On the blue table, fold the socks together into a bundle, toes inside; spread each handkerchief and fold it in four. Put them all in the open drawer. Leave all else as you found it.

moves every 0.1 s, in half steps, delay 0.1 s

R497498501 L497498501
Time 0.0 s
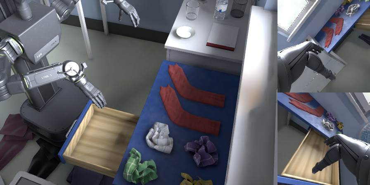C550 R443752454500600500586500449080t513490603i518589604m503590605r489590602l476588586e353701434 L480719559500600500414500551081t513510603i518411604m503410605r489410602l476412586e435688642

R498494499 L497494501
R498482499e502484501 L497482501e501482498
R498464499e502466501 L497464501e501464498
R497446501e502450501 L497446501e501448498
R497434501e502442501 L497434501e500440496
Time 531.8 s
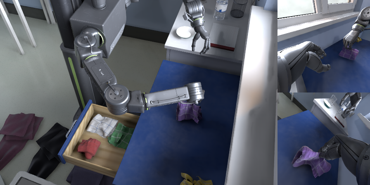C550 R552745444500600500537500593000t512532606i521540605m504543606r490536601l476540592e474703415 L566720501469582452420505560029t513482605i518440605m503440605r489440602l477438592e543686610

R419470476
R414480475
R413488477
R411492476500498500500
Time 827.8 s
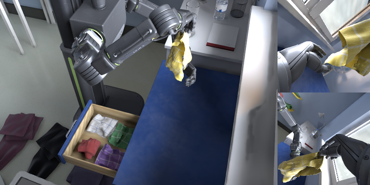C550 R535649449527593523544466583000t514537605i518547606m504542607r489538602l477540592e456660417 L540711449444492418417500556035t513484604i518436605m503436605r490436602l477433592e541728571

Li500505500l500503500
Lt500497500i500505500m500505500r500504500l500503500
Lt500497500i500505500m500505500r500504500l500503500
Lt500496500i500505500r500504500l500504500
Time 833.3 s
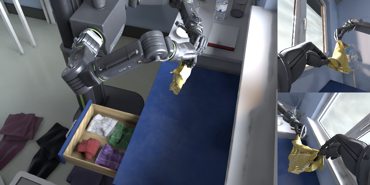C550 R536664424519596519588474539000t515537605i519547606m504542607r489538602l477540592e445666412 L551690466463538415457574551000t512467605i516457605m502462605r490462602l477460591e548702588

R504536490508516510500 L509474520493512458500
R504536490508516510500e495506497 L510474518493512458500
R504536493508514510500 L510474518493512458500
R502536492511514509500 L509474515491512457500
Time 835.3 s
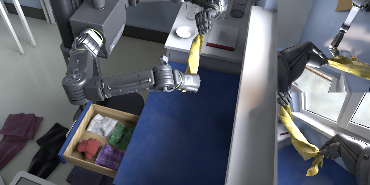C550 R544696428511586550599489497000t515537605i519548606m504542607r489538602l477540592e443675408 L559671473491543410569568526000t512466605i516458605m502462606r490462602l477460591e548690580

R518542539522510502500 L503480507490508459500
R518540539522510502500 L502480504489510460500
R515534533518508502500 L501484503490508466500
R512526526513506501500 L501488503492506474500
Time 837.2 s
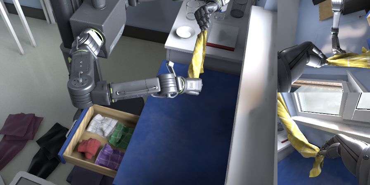C550 R549707437514575564599493487000t514537604i518550605m503547606r488548603l475548593e446680407 L560667473500537407590540516000t512466605i516458605m502462606r490462602l477460591e548685576

R503518488512504503500m500512499r502508499l502510499 L501498503496498476500
R502516485513504501500t500492500i500504500r501505499l501506499 L501498503496498476500
R502516485513504501500m500503500l501503499 L502498504496498476500
R503514483513504501500 L502498504499498476500
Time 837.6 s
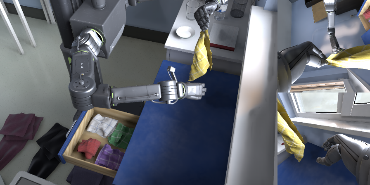C550 R550710435514571569599495485034t513516604i518563605m503562605r489562602l477563592e446682407 L561667473506535406594529516000t512466605i516458605m502462606r490462602l477460591e548683577

R505516484512504503500 L501498503499498476500
R505516484513504501500 L501498503499498476500
R506516487513502501500 L501498503499498476500
R506516487513504501500 L501496506500498477500
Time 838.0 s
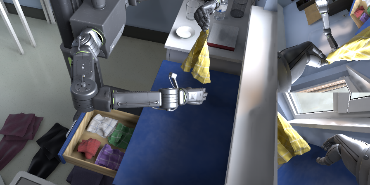C550 R551713432515565574598498482034t513516605i518563605m503563605r489563602l477564592e447684407 L561667473512533406597515517000t512466605i516458605m502462606r490462602l477460591e547682577

R507514488512504500500 L501496506500498477500
R506510490509504501500 L501498506501498479500
R504508493507502500500 L501500503501498484500
R502504497
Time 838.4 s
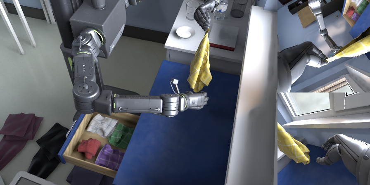C550 R553715430516560578598499481034t513516605i518563605m503563605r489563602l477564592e448687407 L562667473517531406598503518000t512466605i516458605m502462606r490462602l477460591e547680578

hold
L498498503
hold
hold
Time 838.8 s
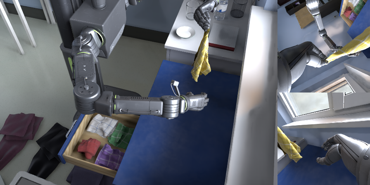C550 R553716430516559579598499480034t513516605i518563605m503563605r489563602l477564592e449687407 L562667473518531407598500519000t512466605i516458605m502462606r490462602l477460591e547679578

hold
hold
R498498503
hold
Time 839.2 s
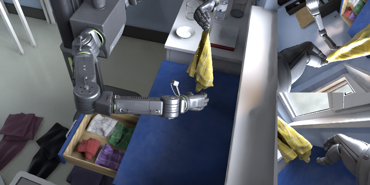C550 R553716430516559579598499480034t513516605i518563605m503563605r489563602l477564592e449687407 L562667473518531407598500519000t512466605i516458605m502462606r490462602l477460591e547679578

hold
hold
hold
hold
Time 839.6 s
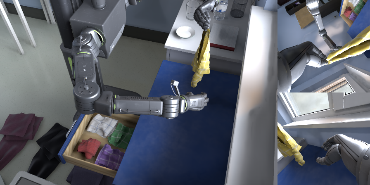C550 R553716430516559579598499480034t513516605i518563605m503563605r489563602l477564592e448687407 L562667473518531407598500519000t512466605i516458605m502462606r490462602l477460591e547679578

hold
hold
hold
hold
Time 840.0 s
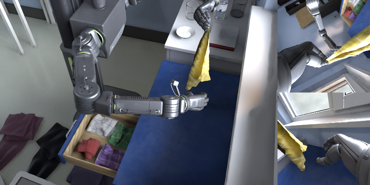C550 R553716430516559579598499480034t513516605i518563605m503563605r489563602l477564592e448687407 L562667473518531407598500519000t512466605i516458605m502462606r490462602l477460591e547679578

hold
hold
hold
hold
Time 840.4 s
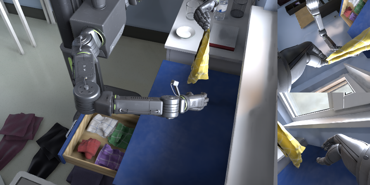C550 R553716430516559579598499480034t513516605i518563605m503563605r489563602l477564592e448687407 L562667473518531407598500519000t512466605i516458605m502462606r490462602l477460591e547679578

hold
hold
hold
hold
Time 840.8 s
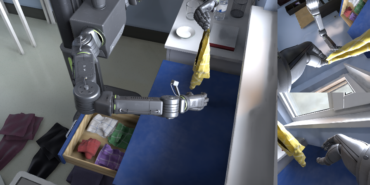C550 R553716430516559579598499480034t513516605i518563605m503563605r489563602l477564592e448687407 L562667473518531407598500519000t512466605i516458605m502462606r490462602l477460591e547679578

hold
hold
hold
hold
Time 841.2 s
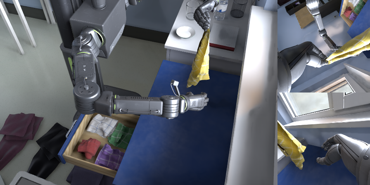C550 R553716430516559579598499480034t513516605i518563605m503563605r489563602l477564592e448687407 L562667473518531407598500519000t512466605i516458605m502462606r490462602l477460591e547679578

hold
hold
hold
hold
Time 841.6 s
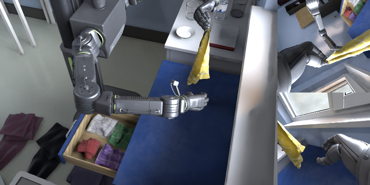C550 R553716430516559579598499480034t513516605i518563605m503563605r489563602l477564592e448687407 L562667473518531407598500519000t512466605i516458605m502462606r490462602l477460591e547679578

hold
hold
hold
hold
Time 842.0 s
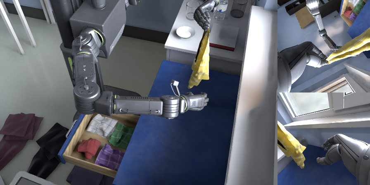C550 R553716430516559579598499480034t513516605i518563605m503563605r489563602l477564592e448687407 L562667473518531407598500519000t512466605i516458605m502462606r490462602l477460591e547679578

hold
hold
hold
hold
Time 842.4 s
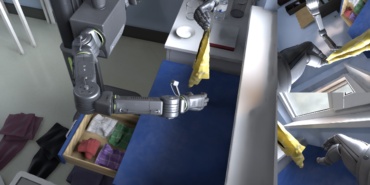C550 R553716430516559579598499480034t513516605i518563605m503563605r489563602l477564592e448687407 L562667473518531407598500519000t512466605i516458605m502462606r490462602l477460591e547679578

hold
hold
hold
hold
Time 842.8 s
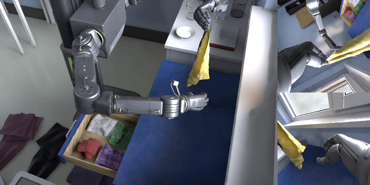C550 R553716430516559579598499480034t513516605i518563605m503563605r489563602l477564592e448687407 L562667473518531407598500519000t512466605i516458605m502462606r490462602l477460591e547679578

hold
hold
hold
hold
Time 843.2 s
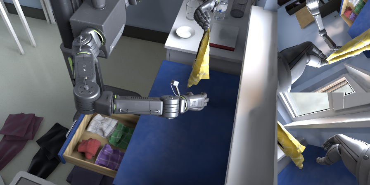C550 R553716430516559579598499480034t513516605i518563605m503563605r489563602l477564592e448687407 L562667473518531407598500519000t512466605i516458605m502462606r490462602l477460591e547679578

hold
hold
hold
Re503512499
Re501524498
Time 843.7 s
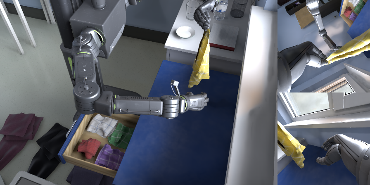C550 R553716430516559579598499480034t513516605i518563605m503563605r489563602l477564592e448687407 L562667473518531407598500519000t512466605i516458605m502462606r490462602l477460591e547679578

R498498503e507538497
Re506544499 Le500504496
Re504548500 Le499504497
Re509548501
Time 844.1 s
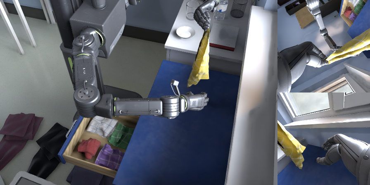C550 R553716430516559579598499480034t513516605i518563605m503563605r489563602l477564592e448692406 L562667473518531407598500519000t512466605i516458605m502462606r490462602l477460591e547679578

Re507552504
Re511556505
Re510558506
Re515560509
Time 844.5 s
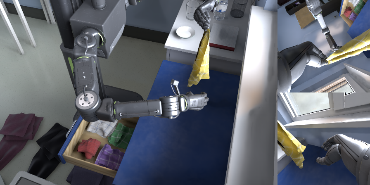C550 R553716430516559579598500481034t513516605i518563605m503563605r489563602l477564592e449700407 L562667473518531407598500519000t512466605i516458605m502462606r490462602l477460591e547679578

R500496504e517554510 L498498503500498500500
R502496508503504499500e511542509 L498498503500492500500
R504496517503510499500e504526505 L500498504498486499500
R508496526504516498500 L501498503498478499500
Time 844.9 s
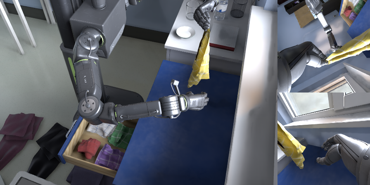C550 R553716430517559579598500479034t513516605i518563605m503563605r489563602l477564592e450708408 L562667473520531407598500521000t512466605i516458605m502462606r490462602l477460591e547679579

R511494532504520498500 L501496503498470499500
R511494535504520498500 L501496503500466500500
R513494536504522498500 L502496504500466500500
R513494536504522498500 L502496504500466500500
